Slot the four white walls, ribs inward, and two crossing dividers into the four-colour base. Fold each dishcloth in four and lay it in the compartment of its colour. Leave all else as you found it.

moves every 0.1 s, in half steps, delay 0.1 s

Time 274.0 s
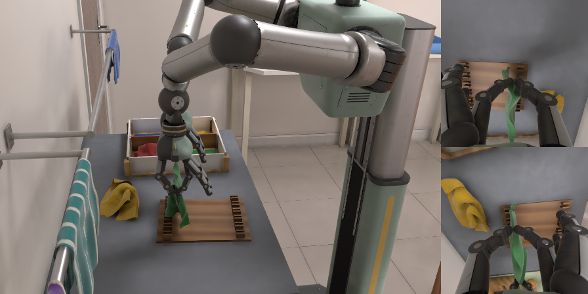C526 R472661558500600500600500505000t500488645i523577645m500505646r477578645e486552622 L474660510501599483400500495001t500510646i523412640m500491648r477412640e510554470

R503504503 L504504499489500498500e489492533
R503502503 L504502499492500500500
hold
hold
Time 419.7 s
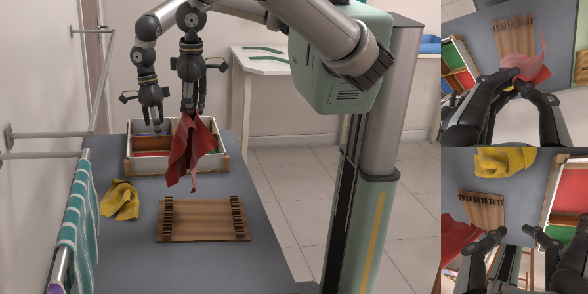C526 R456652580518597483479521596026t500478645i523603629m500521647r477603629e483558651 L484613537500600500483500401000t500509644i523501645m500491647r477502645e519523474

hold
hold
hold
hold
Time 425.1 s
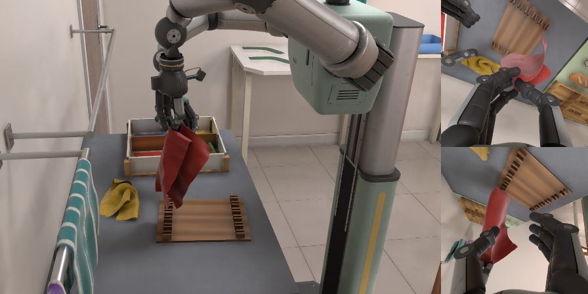C526 R474644560521573435577528557052t500464645i523534646m500534647r477534647e493580673 L472621527500600500552500414000t500509644i523501645m500491647r477502645e517528471

R517492484493520489500 L496504491498484500500
R517494486493522489500 L494504493498484500500
R515492486494520491500e509506510 L494504493500486500500
R515494486493520489500 L494504493500486500500
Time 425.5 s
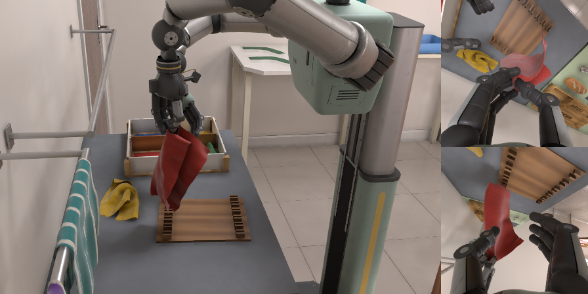C526 R477643556515568428588523541052t500464645i523534646m500534647r477534647e496584676 L470622526500600500562500422000t500509644i523501645m500491647r477502645e516530471

R515492484493522489500 L494504491500484500500
R517494484493522489500 L494504491500484502500
R517494486493520489500 L494502493500486502500
R517494486493520489500 L494502493500486500500
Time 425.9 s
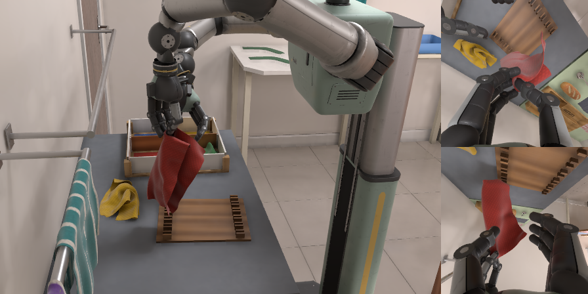C526 R480642553509564423595517525052t500464645i523534646m500534647r477534647e498586678 L468623524500600500571500430000t500509644i523501645m500491647r477502645e516531470

R517494484493520489500 L494504493500484500500
R515492484494520491500 L494506491500484500500
R515494484494520491500 L496504491500486500500
R515494486496518491500 L496504493500486500500
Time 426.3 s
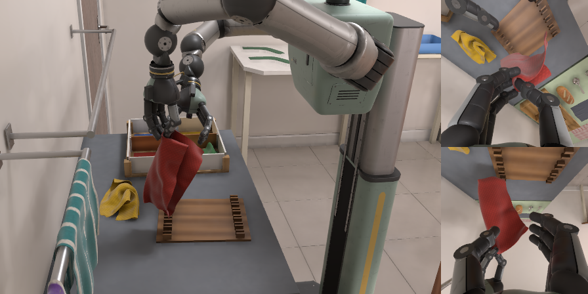C526 R482641550503560420599511512052t500464645i523534646m500534647r477534647e500589680 L467624523500600500578500437000t500509644i523501645m500491647r477502645e515533470

R515494486496518491500 L494502493500488502500e497500505
R514494489494516491500 L495502495500490502500
R514494489494514493500 L497502495500490500500i500501500
R510496491497512495500 L499502496500490500500
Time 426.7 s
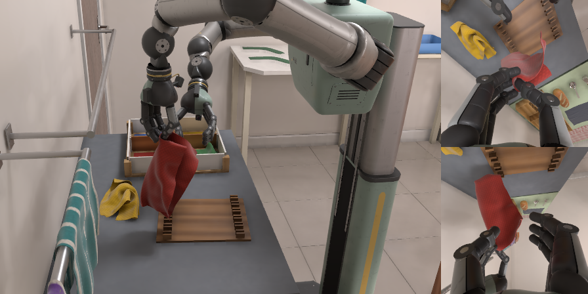C526 R485640547496557418600504498052t500464645i523534646m500534647r477534647e501592680 L465625521500600500583500445000t500509644i523501645m500491647r477502645e515533469

R508496492497510495500 L499500496500492500500
R505498495 L499500496
R505498497500502498500 L501500498500498500500
R504498499500502500500
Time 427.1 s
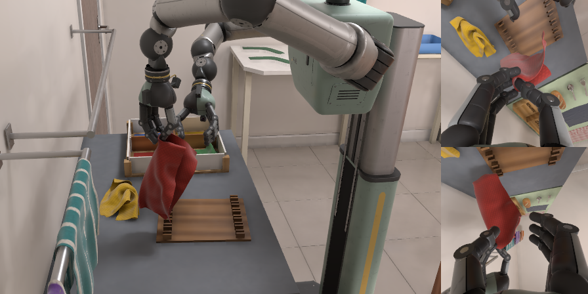C526 R486639545492556417600500490052t500464645i523534646m500534647r477534647e501593680 L464626520500600500586500450000t500509644i523501645m500491647r477502645e514534469

hold
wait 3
R501500498
L503498497
hold
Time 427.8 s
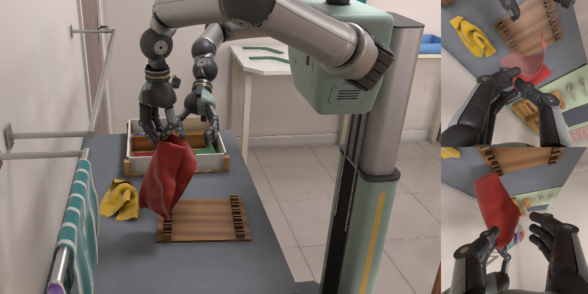C526 R486639545491556417599500490052t500464645i523534646m500534647r477534647e501593680 L464626520500600500587500450000t500509644i523501645m500491647r477502645e514534469

hold
hold
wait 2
R503498495t500501500m500499500
R504500491t500502500i500499500m500498500r500498500
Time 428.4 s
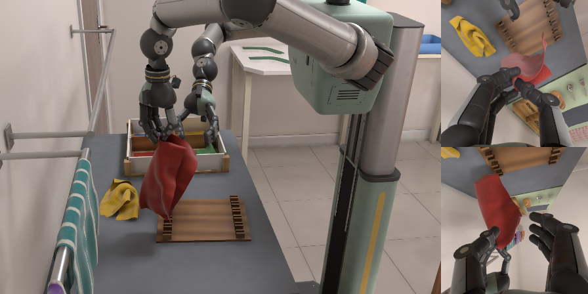C526 R486639545491556417599500490052t500464645i523534646m500534647r477534647e501593680 L464626520500600500587500450000t500509644i523501645m500491647r477502645e515534469

R505500486m500499500r500499500
R506500482t500506499i500497500m500497500r500497500
R507502478t500503500m500497500r500497500
R506502474t500504500i500495500m500495500r500495500
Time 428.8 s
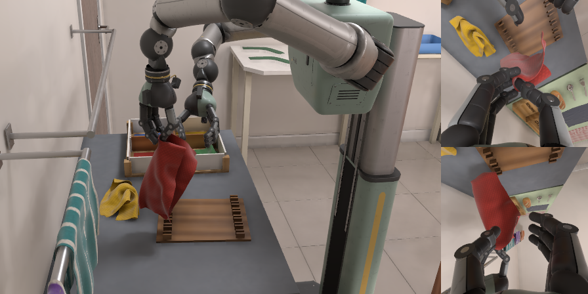C526 R487639542491556417599500490048t500467645i523533646m500533647r477533647e500594677 L464626520500600500587500450000t500509644i523501645m500491647r477502645e515534469

R506502474t500503500i500495500m500495500r500495500
R506504474t500502500i500499500m500499500r500499500
R504506474t500506499i500498500m500497499r500497499
R502506475t500502500i500498500m500497500r500497500 L502498500
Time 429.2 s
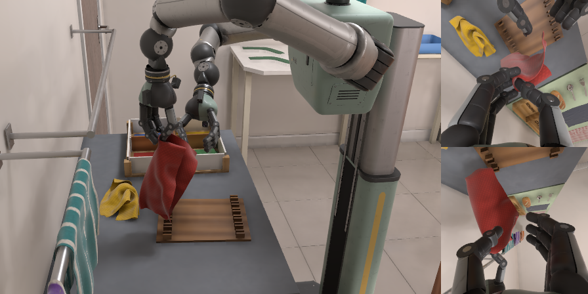C526 R488640537491556417599500490040t500470645i523528646m500528647r477528647e496597672 L464626520500600500587500450000t500509644i523501645m500491647r477502645e515534469

R500508475t500504500i500495500m500495500r500495500
R500508475t500504500r500496500
R501506477i500495500m500495500r500495500e487502480
R502506483t500504500i500496500r500496500
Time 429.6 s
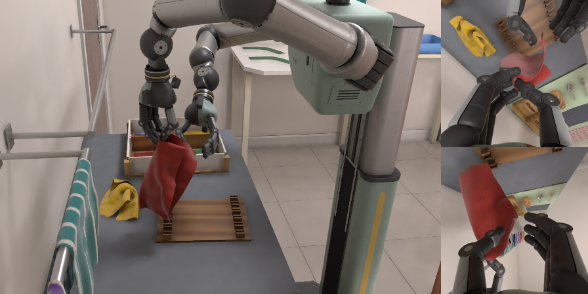C526 R488642531491556417599500490032t500474645i523525646m500524647r477524647e494599666 L464626520500600500587500450000t500509644i523501645m500491647r477502645e514534469

R503504487t500501500i500499500m500499500r500499500
R500502492t500505499i500498499m500498499r500498499
R501500496t500501500i500498500m500499500r500499500
Rt500502500i500499500m500499500
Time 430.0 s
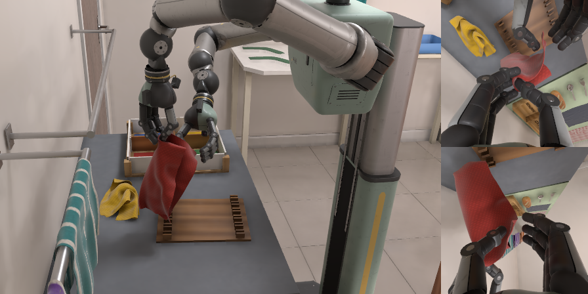C526 R488643528491556417599500490026t500477644i523522646m500521646r477521646e492599663 L464626520500600500587500450000t500509644i523501645m500491647r477502645e514534469

Rt500499501i500500501
Rt500500501
Rt500504499i500498500m500498500r500498500
Rt500502500i500497500r500497500
Rt500505500i500495500m500496500r500495500
Ri500495500m500496500
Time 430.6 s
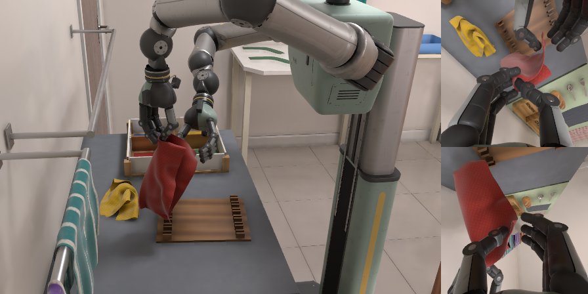C526 R488644528491556417599500490020t500480644i523519647m500519646r477518646e492599663 L464626520500600500587500450000t500509644i523501645m500491647r477502645e514534469

Rt500504500i500495500m500496500r500495500
Rt500504500i500495500m500496500r500495500
Rt500504500i500495500m500496500r500495500
Rt500504500i500495500m500496500r500495500
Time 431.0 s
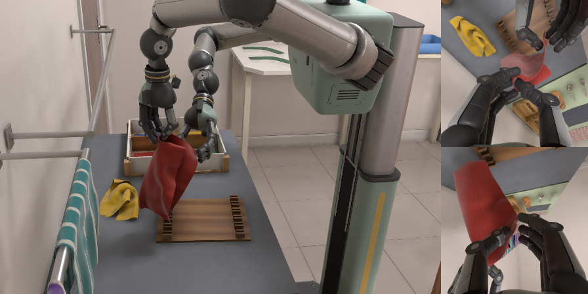C526 R488644528491556417599500490011t500485645i523513647m500514646r477513647e492599663 L464626520500600500587500450000t500509644i523501645m500491647r477502645e514534469

Rt500504500i500495500m500496500r500495500
Rt500504500i500495500m500496500r500495500
Rt500504500i500495500m500496500r500495500
Rt500504500i500494500m500496500r500495500
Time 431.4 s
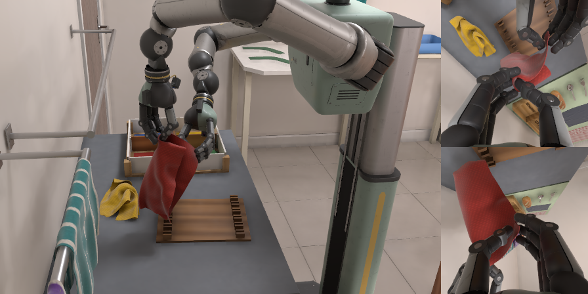C526 R488644528491556417599500490004t500488645i523508647m500510646r477508647e492599663 L464626520500600500587500450000t500509644i523501645m500491647r477502645e514534469

Rt500504500i500494500m500495500r500495500
Rt500505500i500495500m500495500r500495500
Rt500506500m500494500
Rt500503499m500497499r500499500
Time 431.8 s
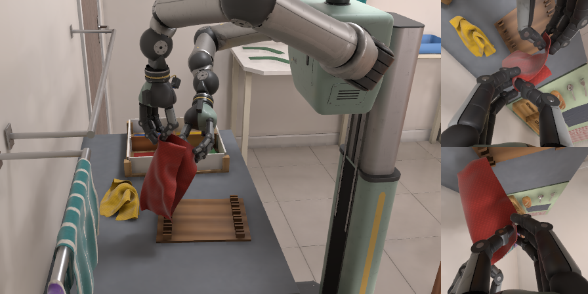C526 R488644528491556417599500490001t500490646i523502647m500508648r477502647e492599663 L464626520500600500587500450000t500509644i523501645m500491647r477502645e514534469

Rt500507497i500497499m500494498r500497499
Rt500511495i500495498m500491496r500495498
Rt500513494m500490496
Rr500496498
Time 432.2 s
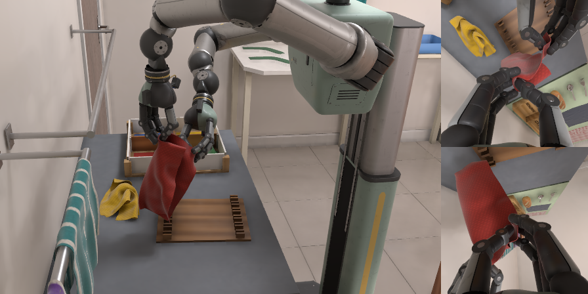C526 R488644528491556417599500490000t500491646i523498646m500509648r477498646e492599663 L464626520500600500587500450000t500509644i523501645m500491647r477502645e514534469

Ri500498499
hold
Rt500511495
hold
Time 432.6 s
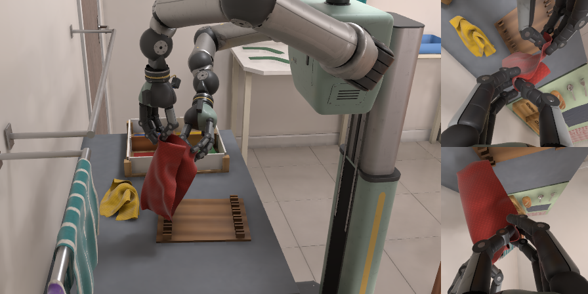C526 R488644528491556417599500490000t500492646i523496645m500510648r477496645e492599663 L464626520500600500587500450000t500509644i523501645m500491647r477502645e514534469

hold
hold
hold
hold
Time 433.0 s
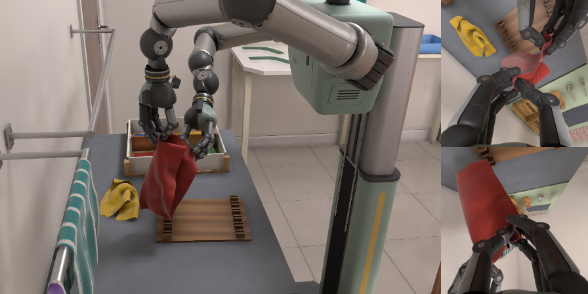C526 R488644528491556417599500490000t500492646i523496645m500510648r477496645e492599663 L464626520500600500587500450000t500509644i523501645m500491647r477502645e514534469

hold
hold
hold
hold
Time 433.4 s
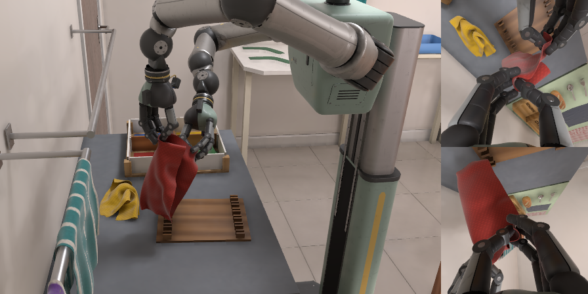C526 R488644528491556417599500490000t500492646i523496645m500510648r477496645e492599663 L464626520500600500587500450000t500509644i523501645m500491647r477502645e514534469

hold
hold
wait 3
L502496500t500498499i500498501m500503499r500497501
L503492497t500509500i500485502m500492500r500484502e504486509
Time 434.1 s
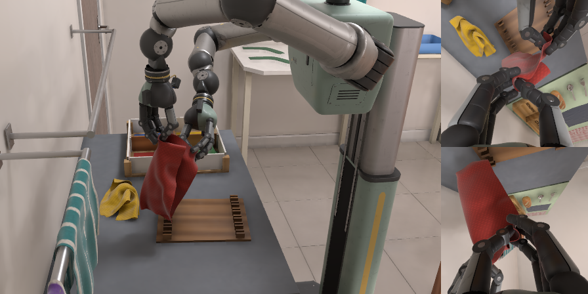C526 R488644528491556417599500490000t500492646i523496645m500510648r477496645e492599663 L464626520500600500587500450000t500509644i523501645m500491647r477501645e514534469

L503490497t500522501i500476501m500480500r500471502e507480511
L504488499t500525502i500473501r500468501e504484509
L502490500t500520501i500480500m500481500
L503492497i500485500m500489500
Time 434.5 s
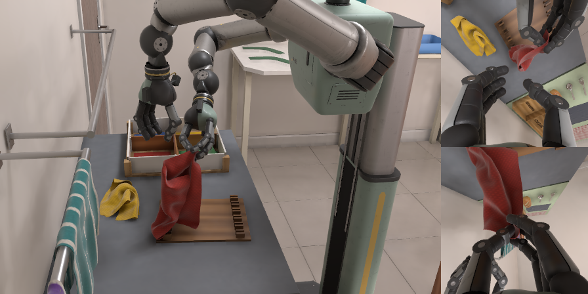C526 R488643528491556417599500490000t500492646i523496645m500510649r477496644e492600663 L464624520500600500587500450036t500528645i523477647m500474647r477473647e516531470

L503490497
L501490498r500499500
L501490498
L504490499
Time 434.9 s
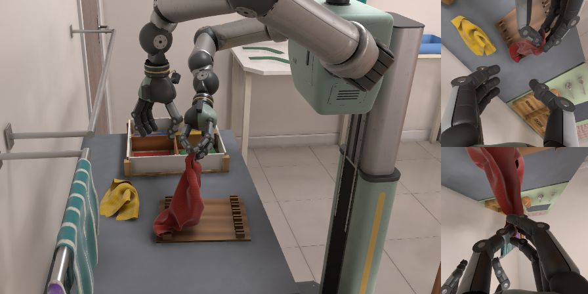C526 R488644528491556417599500490000t500492646i523496645m500510649r477496644e492600663 L464622519500600500587500450051t500535645i523467647m500466647r477466647e517530470

L504490499
L501490498
L501490498
L503490497
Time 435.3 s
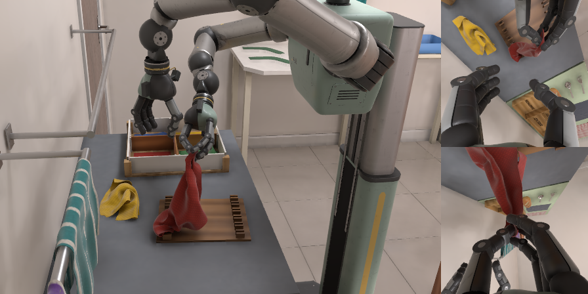C526 R488644528491556417599500490000t500493646i523496645m500510649r477496644e492600663 L464620519500600500587500450052t500536645i523466647m500466647r477466647e517529470

hold
hold
hold
hold
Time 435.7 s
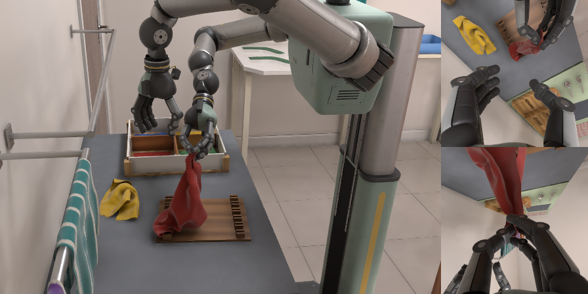C526 R488644528491556417599500490000t500493646i523496645m500510649r477496644e492600663 L464619518500600500587500450052t500536645i523466647m500466647r477466647e518528470

hold
hold
hold
hold
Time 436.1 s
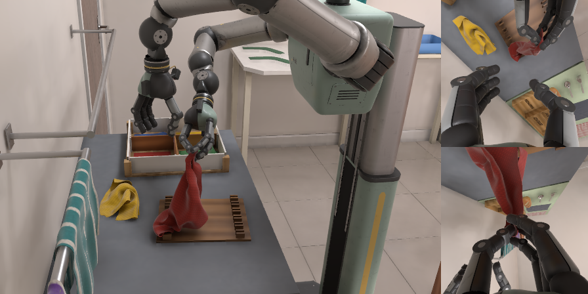C526 R488644528491556417599500490000t500493646i523496645m500510649r477496644e492600663 L464619518500600500587500450052t500536645i523466647m500466647r477466647e518528470

hold
hold
hold
hold
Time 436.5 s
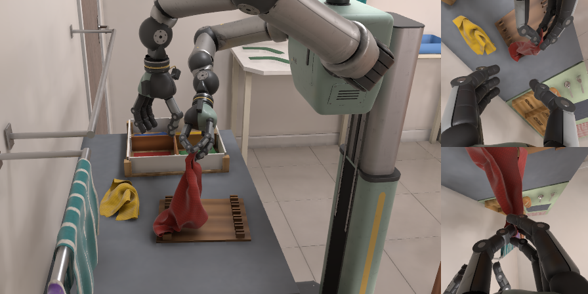C526 R488644528491556417599500490000t500493646i523496645m500510649r477496644e492600663 L464619519500600500587500450052t500536645i523466647m500466647r477466647e518528470

hold
hold
hold
hold
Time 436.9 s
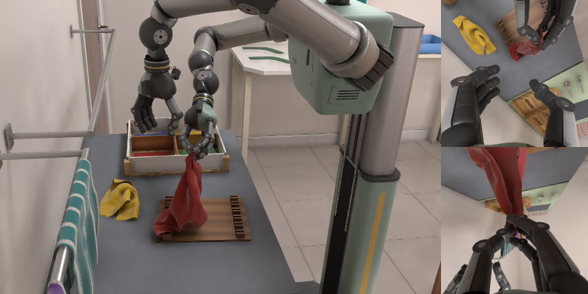C526 R488644528491556417599500490000t500493646i523496645m500510649r477496644e492600663 L464619519500600500587500450052t500536645i523466647m500466647r477466647e518528470

hold
hold
hold
hold
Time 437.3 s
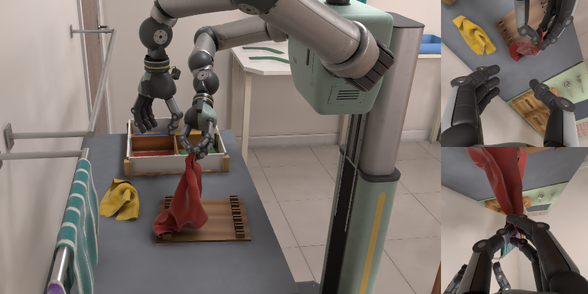C526 R488644528491556417599500490000t500493646i523496645m500510649r477496644e492600663 L464619519500600500587500450052t500536645i523466647m500466647r477466647e518528470

hold
hold
hold
hold
hold
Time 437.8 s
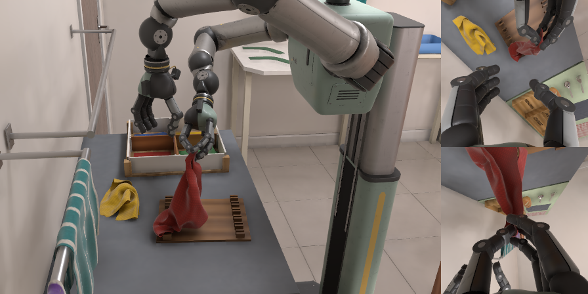C526 R488644528491556417599500490000t500493646i523496645m500510649r477496644e492600663 L464619519500600500587500450052t500536645i523466647m500466647r477466647e518528470

hold
hold
hold
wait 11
R500494500502500500500 L503498497498504500500
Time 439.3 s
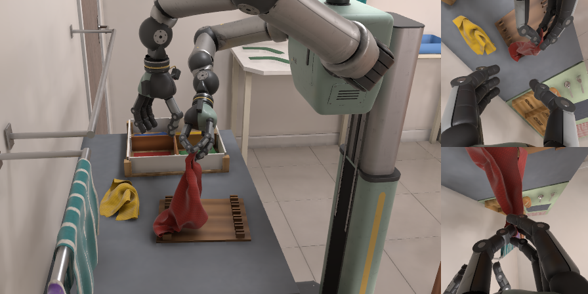C526 R488644528491556417599500490000t500493646i523496645m500510649r477496644e492600663 L464619519500600500587500450052t500536645i523466647m500466647r477466647e518528470

R500490502504500499500 L504498491499508502500
R500486502506498501500 L503498485499512502500
R502482501508498500500 L504496481499514502500
R500476502510498500500 L504496474497518503500
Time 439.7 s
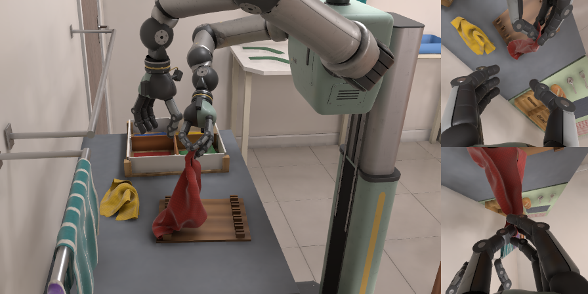C526 R487642528492559419600501491000t500493645i523496645m500510649r477496644e491597662 L464619516499600499583500444052t500536645i523466647m500466647r477466647e519528469

R499472502514496499500 L505496470497524503500
R499470504516496498500 L506496466497528503500
R499466504516498498500 L507496461495532505500e519488485
R499468504516496498500 L508498465495532505500
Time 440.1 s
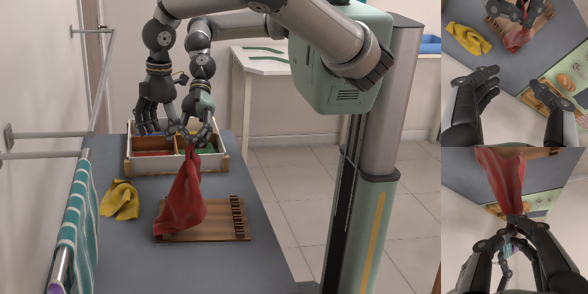C526 R486636529494567426600501493000t500493645i523496645m500510649r477496644e487589658 L465619509496600497571501429052t500536645i523466647m500466647r477466647e522527465

R501472506516496498500 L510498471497532505500
R500474508514496499500 L510500475497532507500
R500474510514496499500 L511504479498532509500
R500476510515496501500 L513506487498532511500
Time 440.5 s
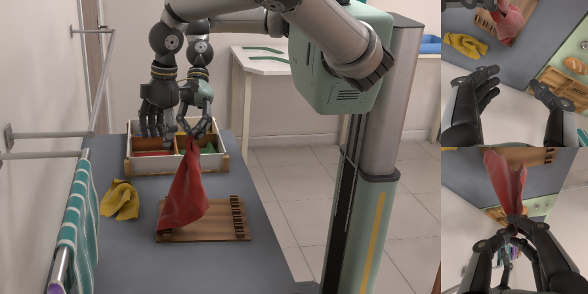C526 R486631531497574432600500495000t500493645i523496645m500510649r477496644e483580653 L466619503491600496553501415052t500536645i523466647m500466647r477466647e527525460

R502478510513496501500 L516506490498532511500
R504482509512496499500 L517508492500532510500
R504484509510498500500 L517510494500532510500
R502484508510498500500 L517510492500532510500e518526463
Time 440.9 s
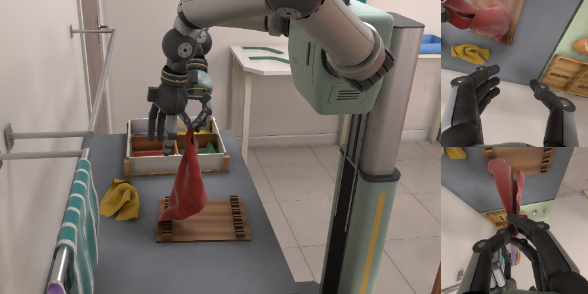C526 R486626533499581441600501498000t500493645i523496645m500510649r477496644e482572650 L469621500481598499528504404052t500536645i523466647m500466647r477466647e533526453

R502486508510496500500 L515508492500530510500e520528462
R502486510510496500500 L517508492500532510500
R503486512510496500500 L517508492500532510500
R502484510508496500500 L515508494500532510500
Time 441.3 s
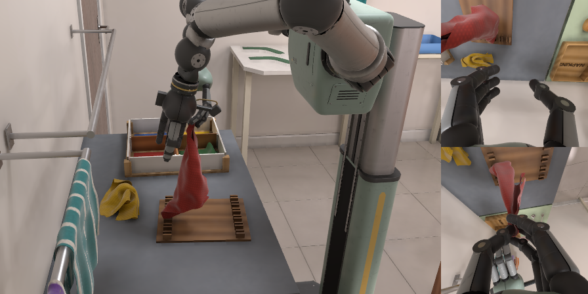C526 R486623535500585447600500501000t500493645i523496645m500510649r477496644e481567647 L472623498474596504503505400052t500536645i523466647m500466647r477466647e538531445

R502484510510498500500 L515508494500532510500e525532467
R502484510510498500500 L517508494500532510500e526542463
R504486509508496500500 L515508492500530510500e527538467
R502488510509496502500e502470491 L515508492498530511500
